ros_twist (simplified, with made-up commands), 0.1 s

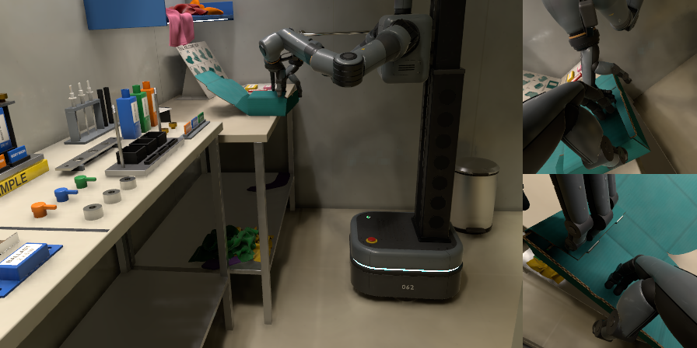R 488 -29 851, -29 3 -96, 96 -2 -29, 53, tips 17 12 123, 27 81 125, 6 81 125, -16 81 121. L 519 102 900, 1 -10 -100, -1 100 -10, 58, tips 17 -10 123, 27 -85 124, 6 -84 125, -16 -84 121. Base. Camera 284 1885 1187, 17 -93 -33, -99 -16 -5

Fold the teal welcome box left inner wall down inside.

right_twist: {linear: {x: -0.001, y: -0.001, z: 0.008}, angular: {x: 0.00, y: 0.00, z: 0.00}}
right_gripper: {position: 0.052}
right_thumb: {thumb_x: 0.000, thumb_y: 0.000, thumb_z: 0.000}
right_index: {index_x: 0.000, index_y: 0.000, index_z: 0.000}
right_middle: {middle_x: 0.000, middle_y: 0.000, middle_z: 0.000}
right_ring: {ring_x: 0.000, ring_y: 0.000, ring_z: 0.000}
left_twist: {linear: {x: 0.000, y: 0.000, z: 0.000}, angular: {x: 0.00, y: 0.00, z: 0.00}}
left_gripper: {position: 0.057}
left_thumb: {thumb_x: 0.000, thumb_y: 0.000, thumb_z: 0.000}
left_index: {index_x: 0.000, index_y: 0.000, index_z: 0.000}
left_middle: {middle_x: 0.000, middle_y: 0.000, middle_z: 0.000}
left_ring: {ring_x: 0.000, ring_y: 0.000, ring_z: 0.000}
cmd_vel: {linear: {x: 0.000, y: 0.000}, angular: {z: 0.00}}
